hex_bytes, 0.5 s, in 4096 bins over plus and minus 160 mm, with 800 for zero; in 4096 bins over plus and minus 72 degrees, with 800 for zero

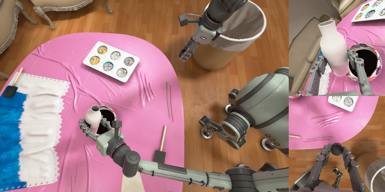R 145 496 360, -24 97 4, 30 4 95, 35. L -235 567 103, -72 34 61, 67 57 47, 55. Camera 732, -4 94 34, 100 4 0

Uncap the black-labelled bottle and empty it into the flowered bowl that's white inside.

800800800800800800CAE50559D9538A47BC8849CB
